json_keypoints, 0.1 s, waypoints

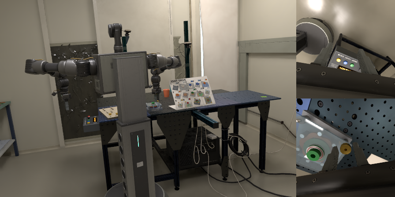R 438 -484 75, 0 0 -100, 53 -84 0, 36. L 406 363 148, -1 -1 -100, 100 0 -1, 60. Base. Camera -1589 568 574, 89 -42 -20, -44 -90 -7
{"right": {"points": [438.7, -483.8, 194.6, 423.6, -460.4, 74.6, 453.3, -507.4, 74.6]}, "left": {"points": [407.7, 364.8, 267.8, 446.2, 363.3, 147.4, 366.7, 363.1, 148.3]}, "base": [0.0, 0.0, 0.000]}

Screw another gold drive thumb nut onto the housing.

{"right": {"points": [440.2, -482.0, 206.4, 425.1, -458.6, 86.5, 454.7, -505.6, 86.4]}, "left": {"points": [408.3, 364.8, 267.7, 446.3, 363.1, 147.1, 366.8, 364.0, 148.2]}}
